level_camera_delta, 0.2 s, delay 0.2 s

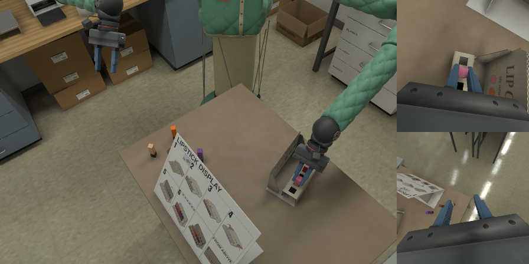R -370 677 787, -20 77 -61, -95 0 32, 50. L 283 1007 505, -38 80 -47, -78 0 63, 19. Base. Camera 1931, -6 80 59, 100 8 0

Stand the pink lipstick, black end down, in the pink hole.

R500500500 L500507500500500500481 B500500500
